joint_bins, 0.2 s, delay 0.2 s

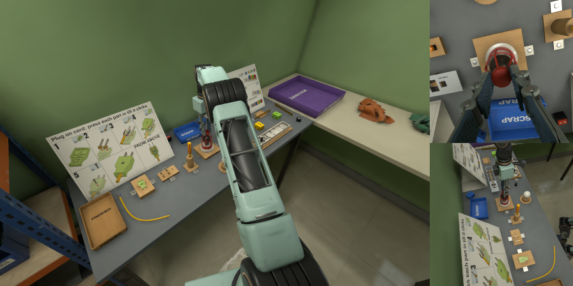R joints -3 60 -7 48 6 73 -33, 699 0 949, -1 -1 -100, -50 87 0, 28. Torso joints 377. Camera 0 117 1518, 71 -16 -68, -22 -97 0

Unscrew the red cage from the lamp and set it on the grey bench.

135 128 145 127 113 129 45 0 128
